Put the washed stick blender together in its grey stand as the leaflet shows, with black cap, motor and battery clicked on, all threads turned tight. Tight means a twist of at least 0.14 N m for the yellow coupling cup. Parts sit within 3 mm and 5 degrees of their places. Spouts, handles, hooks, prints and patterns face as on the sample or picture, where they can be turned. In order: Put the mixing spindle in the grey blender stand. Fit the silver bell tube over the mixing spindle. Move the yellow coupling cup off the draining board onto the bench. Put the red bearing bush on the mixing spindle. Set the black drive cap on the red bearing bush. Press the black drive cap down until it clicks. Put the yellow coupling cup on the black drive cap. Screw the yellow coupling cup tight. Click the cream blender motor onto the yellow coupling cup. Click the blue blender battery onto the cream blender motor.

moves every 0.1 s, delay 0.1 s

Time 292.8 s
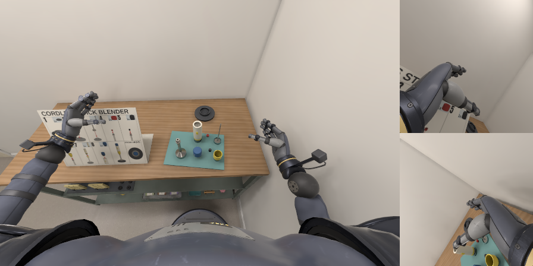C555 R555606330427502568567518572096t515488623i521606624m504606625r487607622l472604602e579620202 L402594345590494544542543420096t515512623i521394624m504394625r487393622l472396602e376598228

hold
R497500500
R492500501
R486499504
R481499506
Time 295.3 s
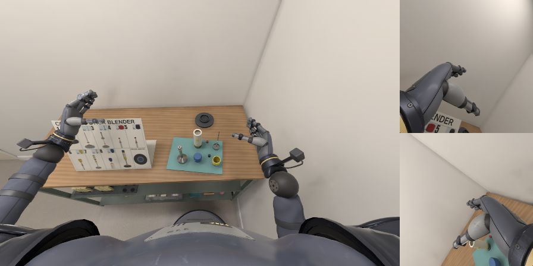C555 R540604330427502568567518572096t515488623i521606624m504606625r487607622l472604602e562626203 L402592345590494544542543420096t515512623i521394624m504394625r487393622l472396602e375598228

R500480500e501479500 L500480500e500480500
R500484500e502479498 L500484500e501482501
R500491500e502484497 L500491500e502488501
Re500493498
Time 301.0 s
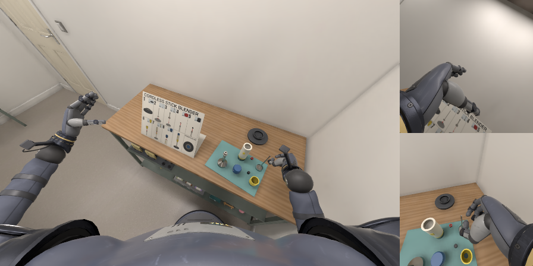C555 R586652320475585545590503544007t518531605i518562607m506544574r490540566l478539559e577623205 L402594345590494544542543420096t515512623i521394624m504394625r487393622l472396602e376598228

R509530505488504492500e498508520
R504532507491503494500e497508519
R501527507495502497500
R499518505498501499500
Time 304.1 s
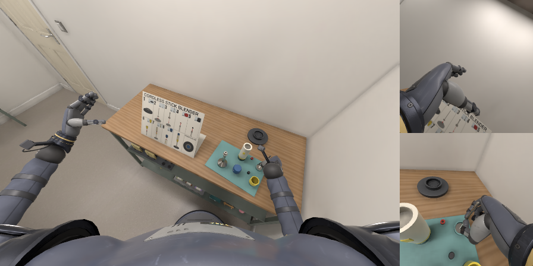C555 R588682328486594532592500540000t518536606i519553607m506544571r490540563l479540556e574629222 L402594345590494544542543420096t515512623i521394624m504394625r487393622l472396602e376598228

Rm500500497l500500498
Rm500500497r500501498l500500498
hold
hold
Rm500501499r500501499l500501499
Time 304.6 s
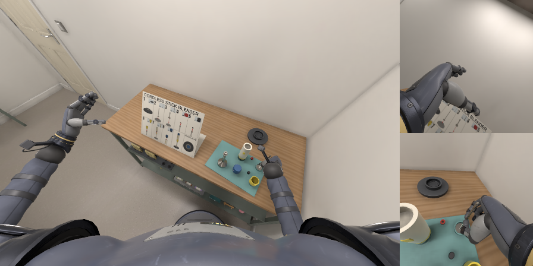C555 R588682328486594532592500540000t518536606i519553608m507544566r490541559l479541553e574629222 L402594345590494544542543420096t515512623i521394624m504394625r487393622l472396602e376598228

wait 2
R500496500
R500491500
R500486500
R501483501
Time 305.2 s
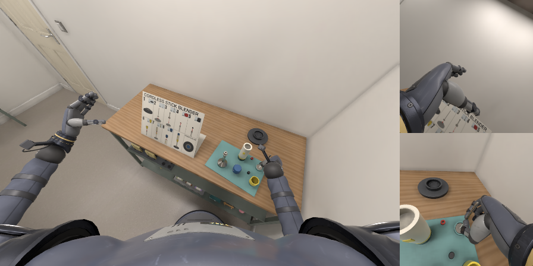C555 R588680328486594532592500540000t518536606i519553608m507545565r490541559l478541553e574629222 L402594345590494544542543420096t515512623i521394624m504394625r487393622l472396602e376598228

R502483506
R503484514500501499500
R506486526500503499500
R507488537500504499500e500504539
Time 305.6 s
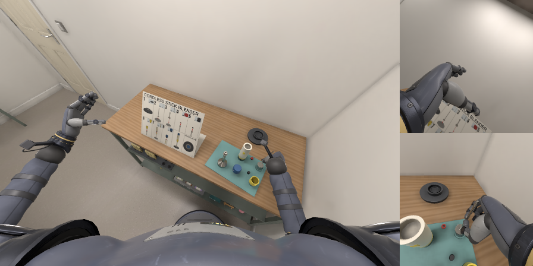C555 R589673331487594532592500539000t518536606i519553608m507545565r490541558l478541553e575629225 L402594345590494544542543420096t515512623i521394624m504394625r487393622l472396602e376598229

R509490544500505499500e500502547
R510492547500506499500e497500550
R509495547500506499500e495497551
R509496548501506499500
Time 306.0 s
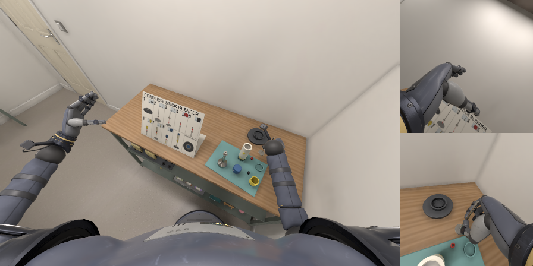C555 R593668349490594533595499532000t518536606i519553608m507545565r490541558l478541553e574631244 L402594345590494544542543420096t515512623i521394624m504394625r487393622l472396602e376598228

R509497548501506499500
R509499547501505499500
R508502544501505499500e505481547
R508504539500504499500e508479542
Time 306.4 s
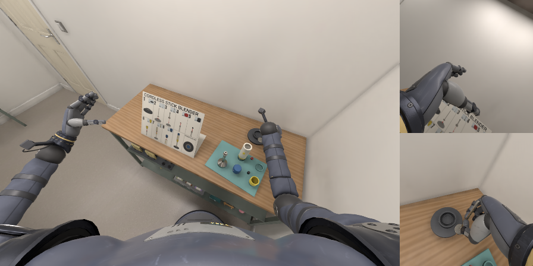C555 R597668371494594534597497524000t518536606i519553608m507545565r490541558l478541553e571626267 L402594345590494544542543420096t515512623i521394624m504394625r487393622l472396602e376598228

R508508528500503499500e502483532
R505511518
R502511508
R500509501
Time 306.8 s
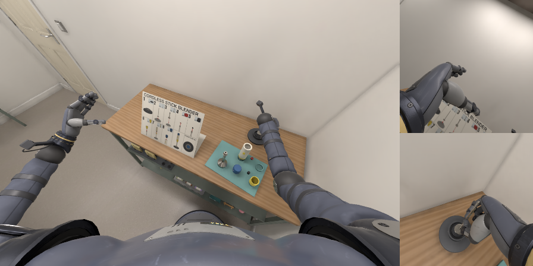C555 R600671384497594534598496520000t518536606i519553608m507545565r490541558l478541553e573618281 L402594345590494544542543420096t515512623i521394624m504394625r487393622l472396602e376598228

hold
hold
R500500500
hold
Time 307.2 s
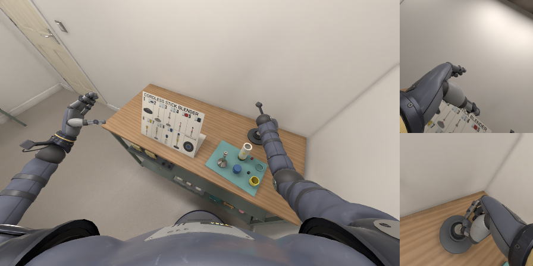C555 R600673384497594534598496520000t518536606i519553608m507545565r490541558l478541553e572618283 L402594345590494544542543420096t515512623i521394624m504394625r487393622l472396602e376598228

hold
hold
R500502499
R500505499
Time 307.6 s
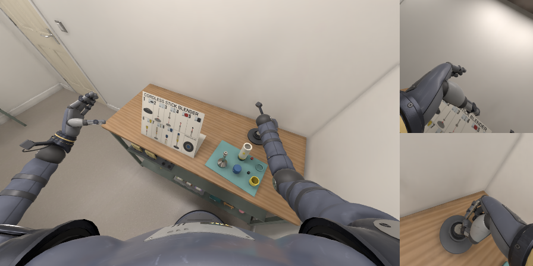C555 R600674384497594534598496520000t518536606i519553608m507545565r490541558l478541553e572618283 L402594345590494544542543420096t515512623i521394624m504394625r487393622l472396602e376598228

R500507499
R501506500
hold
hold
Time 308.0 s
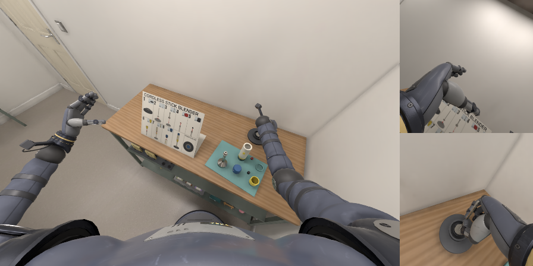C555 R600676384497594534598496520000t518536606i519553608m507545565r490541558l478541553e572618283 L402594345590494544542543420096t515512623i521394624m504394625r487393622l472396602e376598228

hold
hold
hold
hold
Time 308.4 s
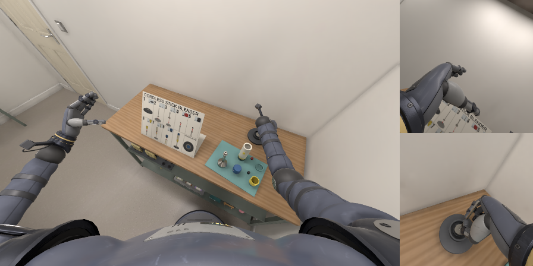C555 R601676384497594534598496520000t518536606i519553608m507545565r490541558l478541553e572618283 L402594345590494544542543420096t515512623i521394624m504394625r487393622l472396602e376598228

hold
R500502500
R500503500
R500503500
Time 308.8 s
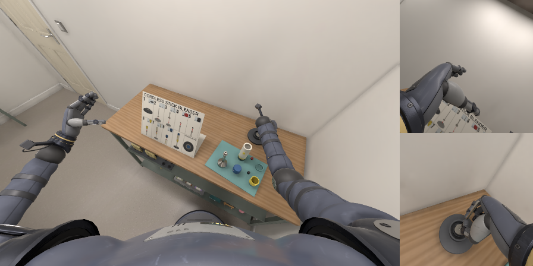C555 R601677384497594534598496520000t518536606i519553608m507545565r490541558l478541553e572618283 L402594345590494544542543420096t515512623i521394624m504394625r487393622l472396602e376598228

R500503500
R500502500
hold
R500500499
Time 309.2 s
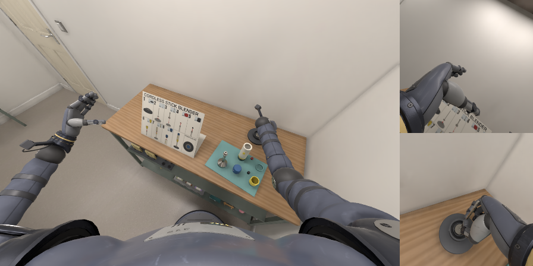C555 R601678384497594534598496520000t518536606i519553608m507545565r490541558l478541553e572618283 L402594345590494544542543420096t515512623i521394624m504394625r487393622l472396602e376598228

hold
hold
hold
R500500500
R500501500
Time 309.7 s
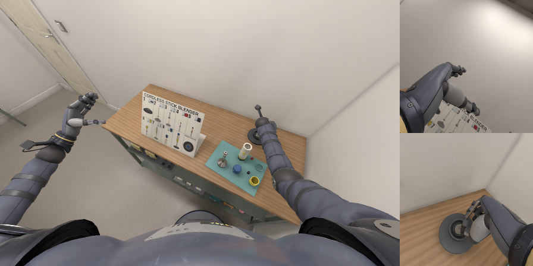C555 R601678384497594534598496520000t518536606i519553608m507545565r490541558l478541553e572618283 L402594345590494544542543420096t515512623i521394624m504394625r487393622l472396602e376598228

hold
Rt501503499i500498499
Rt500501500i500499500
Rt500499500i500501500
Rt500498500i500502500
Rt500496500i500503499
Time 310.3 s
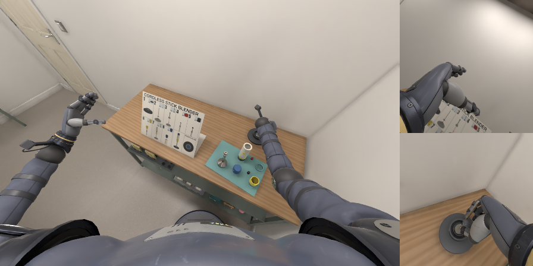C555 R601678384497594534598496520000t518536606i519554608m507545565r490541558l478541553e572618283 L402594345590494544542543420096t515512623i521394624m504394625r487393622l472396602e376598228

Rt500495501i500504500
Rt500495500i499507500m500499504r500500502l500498502
Rt500498500i499506500m500500506r500500504l500499504
Rt500501500m500500506
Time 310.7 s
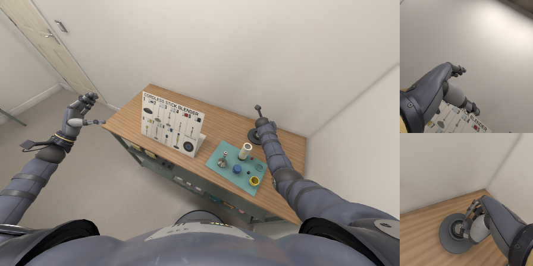C555 R601679384497594534598496520006t518531607i519559608m507544566r490541559l478541553e572618283 L402594345590494544542543420096t515512623i521394624m504394625r487393622l472396602e376598228

Rt500501500m500500505r499500503l500500503
hold
Rr500500502l500500502
Rr500500502
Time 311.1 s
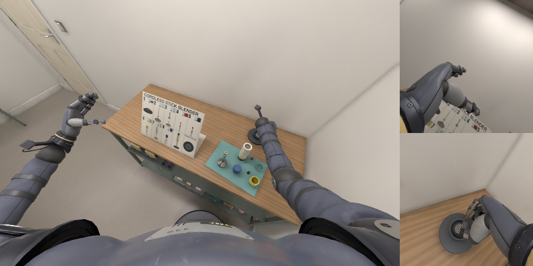C555 R601679384497594534598496520007t518531606i518563608m507544574r490541564l478540558e572618283 L402594345590494544542543420096t515512623i521394624m504394625r487393622l472396602e376598228

hold
Rr500499501l501499501
Rr500499501
R501498496
R501494490t500496500i499504500
R501488481t499492501i498507500
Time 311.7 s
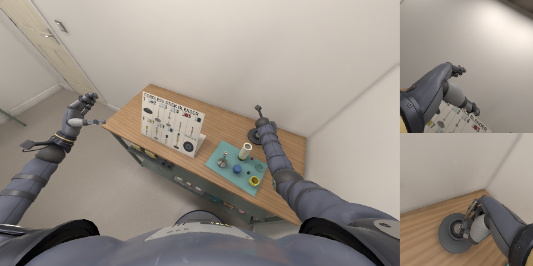C555 R601678383497594534598496520007t518531606i518563608m507544574r490540566l479539559e572618282 L402594345590494544542543420096t515512623i521394624m504394625r487393622l472396602e376598228

R500483473i499506500
R493480466501497500500t499496500
R485480462502494501500t500499499
R477481461502493501500i500501500e506513454
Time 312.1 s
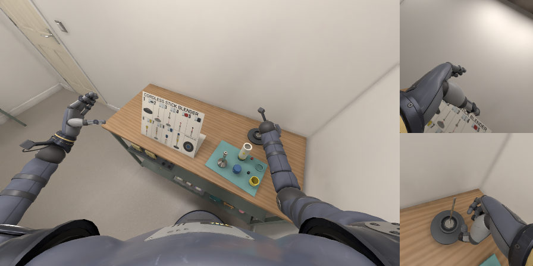C555 R598670370496593535597496523018t517524607i517569608m507544574r490540566l479539559e574625269 L402594345590494544542543420096t515512623i521394624m504394625r487393622l472396602e376598228

R471483464501491501500
R466486466501490502500
R463487468502490502500
R460488470502490502500
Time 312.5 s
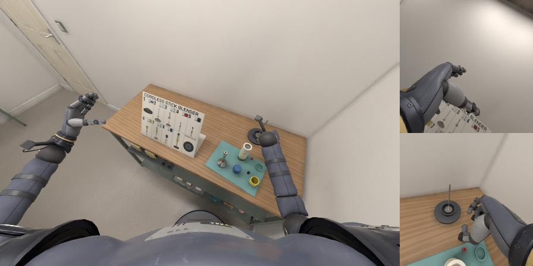C555 R585663355489592537594497535018t517524606i517570608m507544574r490540566l479539559e576630250 L402594345590494544542543420096t515512623i521394624m504394625r487393622l472396602e376598228

R460490472502491502500e496502470
R459492473501491502500e497501473
R459492473501490502500
R458494475502490502500
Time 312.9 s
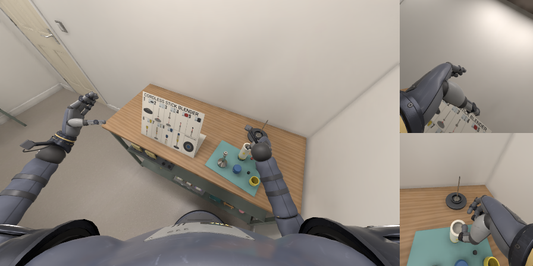C555 R567658342482591537588498548018t517524606i517570608m507544574r490540566l479539559e574631236 L402594345590494544542543420096t515512623i521394624m504394625r487393622l472396602e376598228

R457495476502491502500e494499479
R456498478501491503500e502498485
R459501481501492502500e504498490
R466506487501495502500e498500494
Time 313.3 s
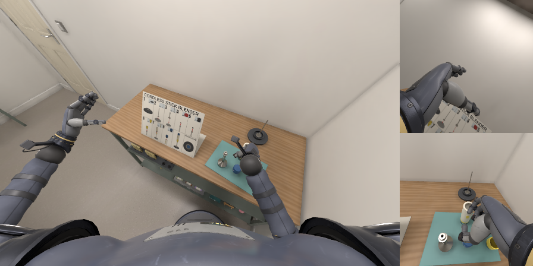C555 R548656332474589536580499560018t517524606i517570608m507544574r490540566l479539559e572630227 L402594345590494544542543420096t515512623i521394624m504394625r487393622l472396602e376598229

R474509492500497501500e498500499
R484510498e499500503
R493509502
R498506502
